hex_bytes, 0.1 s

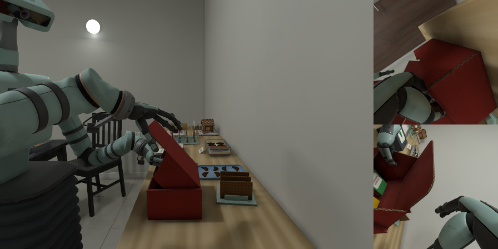R -50 115 544, 63 78 -5, 45 -30 84, 81, tips 13 -10 103, 18 87 105, 3 89 105. L -58 257 774, 96 26 -7, 7 0 100, 0, tips 11 -32 104, 18 -42 105, 3 -43 104. Base. Camera 347, 0 15 99, 100 1 0

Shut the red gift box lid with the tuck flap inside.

83D8E57F588E86F878000800800800800800800800800800800800800800800800FFF800800800800800800800800800800800800
